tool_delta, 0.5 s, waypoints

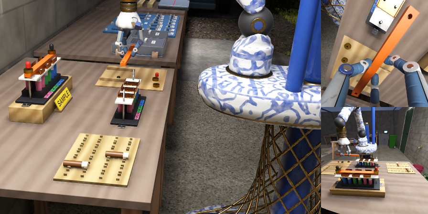R -93 408 1464, 3 100 1, -99 3 10, 32, tips 0 -14 149, 24 15 148, -25 15 147. Base. Camera 557, 2 39 92, 100 -5 0

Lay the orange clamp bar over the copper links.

R655472503504501498485t500512495i497491498m502491498 B500500500
